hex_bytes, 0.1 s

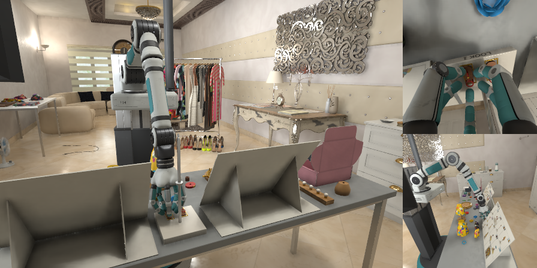R -109 449 716, 8 98 -18, 70 -18 -69, 36, tips 0 -27 146, 23 -7 147, 14 20 146, -16 22 146, -23 -7 146. Base. Camera 493, 0 24 97, 100 -1 0

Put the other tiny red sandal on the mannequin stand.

8147E477C800800800C3E800800800800800800800800800800800800800800800800800800
